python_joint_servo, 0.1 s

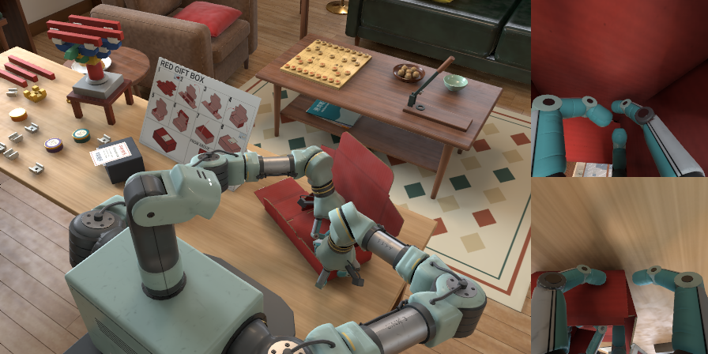R joints 80 28 -92 108 -130 90 107, 468 -57 769, 7 17 -98, -60 79 9, 44, tips 0 -29 133, 24 14 133, -30 15 131. L joints 74 12 -80 56 -108 84 47, 601 -12 752, -6 -46 -89, 83 47 -30, 13, tips 0 -5 143, 16 -10 109, -16 -9 108. Torso joints 263. Base. Camera -249 -412 1806, 59 46 -67, 61 -79 0
right.servo_j([1.394, 0.495, -1.609, 1.882, -2.271, 1.578, 1.866])
right.gripper.move(0.044)
right.move_thumb(0.000, -0.029, 0.133)
right.move_index(0.024, 0.014, 0.133)
right.move_middle(-0.030, 0.015, 0.131)
left.servo_j([1.285, 0.212, -1.395, 0.981, -1.886, 1.464, 0.824])
left.gripper.move(0.013)
left.move_thumb(0.000, -0.005, 0.143)
left.move_index(0.016, -0.010, 0.109)
left.move_middle(-0.016, -0.009, 0.108)
torso.move(0.263)
base.move(0.000, 0.000, 0.000)

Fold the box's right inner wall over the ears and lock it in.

right.servo_j([1.414, 0.488, -1.629, 1.842, -2.216, 1.559, 1.699])
right.move_thumb(0.000, -0.030, 0.133)
right.move_index(0.025, 0.014, 0.133)
right.move_middle(-0.027, 0.013, 0.131)
left.servo_j([1.270, 0.205, -1.402, 0.971, -1.892, 1.454, 0.821])
left.gripper.move(0.022)
left.move_thumb(0.000, 0.019, 0.154)
left.move_middle(-0.016, -0.009, 0.109)
